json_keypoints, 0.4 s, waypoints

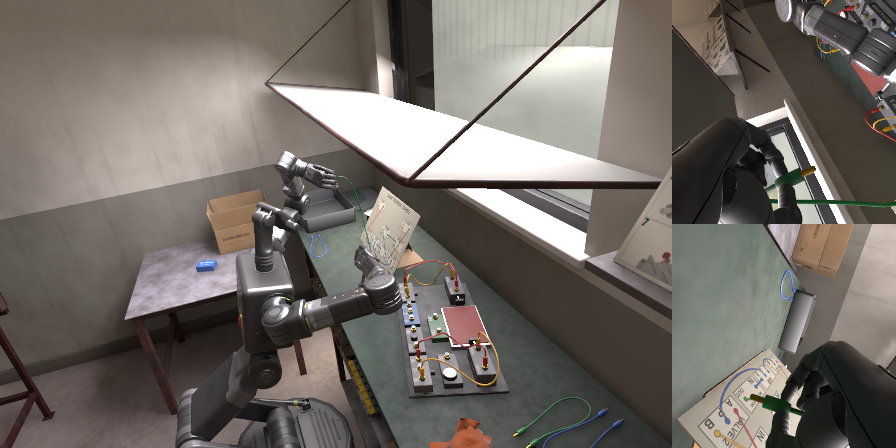R 506 153 129, 76 46 -46, -53 85 -3, 3, tips 18 33 107, 18 57 108, 7 43 74, -10 40 67, -21 39 59. L 404 165 482, 90 1 -43, -1 100 0, 1, tips 19 -35 106, 19 -56 108, 6 -45 63, -10 -44 55, -22 -42 50. Base. Camera 23 -1288 1025, 21 88 -42, 95 -29 -13
{"right": {"points": [415.0, 97.8, 184.0, 512.1, 143.5, 129.2, 500.0, 162.7, 128.5], "thumb": [17.8, 32.6, 106.6], "index": [18.4, 57.3, 108.3], "middle": [6.7, 43.3, 74.1], "ring": [-9.6, 40.4, 66.5], "little": [-20.8, 39.2, 59.3]}, "left": {"points": [295.1, 163.3, 532.7, 403.5, 175.2, 481.6, 403.8, 153.9, 481.6], "thumb": [18.9, -34.6, 105.7], "index": [19.5, -56.2, 107.6], "middle": [6.5, -45.5, 62.9], "ring": [-10.0, -43.8, 55.0], "little": [-22.3, -42.4, 50.1]}, "base": [0.0, 0.0, 0.000]}

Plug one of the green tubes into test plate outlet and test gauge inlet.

{"right": {"points": [415.2, 98.0, 184.0, 511.7, 144.8, 129.1, 500.8, 162.0, 128.5], "thumb": [19.9, 55.4, 93.2], "index": [22.7, 36.8, 93.7], "middle": [6.7, 43.4, 69.2], "ring": [-9.6, 40.3, 61.4], "little": [-20.0, 39.2, 55.0]}, "left": {"points": [295.1, 163.3, 533.0, 403.6, 174.6, 481.9, 403.8, 154.4, 481.9], "thumb": [19.8, -44.0, 100.7], "index": [20.6, -47.0, 102.4], "middle": [6.5, -44.7, 62.2], "ring": [-10.2, -43.3, 55.5], "little": [-21.9, -42.4, 50.1]}, "base": [0.0, 0.0, 0.001]}
